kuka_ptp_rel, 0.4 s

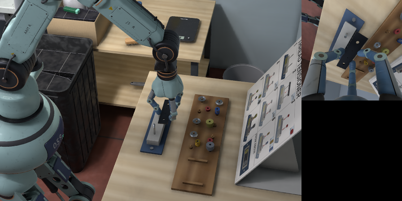R joints -6 20 107 -1 46 6, 457 45 96, 0 -1 -100, 100 1 0, 34, tips 0 -28 147, 19 13 145, -19 13 145. Torso joints 292. Base. Camera 718 -1069 1182, -20 71 -67, 97 24 -4

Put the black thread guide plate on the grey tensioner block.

PTP_REL {A1 0.39, A2 -1.30, A3 2.94, A4 0.01, A5 0.05, A6 0.14}
GRIP(18.9)
